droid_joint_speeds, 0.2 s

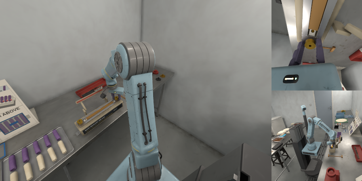R joints 36 17 18 112 -23 61 30, 462 -156 80, 1 0 -100, 88 48 1, 35. Torso joints 401. Base. Camera -2 121 551, 53 -58 -62, -74 -68 0

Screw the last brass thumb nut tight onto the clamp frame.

[0.41, 0.00, 0.55, 0.08, -0.21, 0.01, -1.76, 0.51, 0.000, 0.000, 0.000, 0.00]
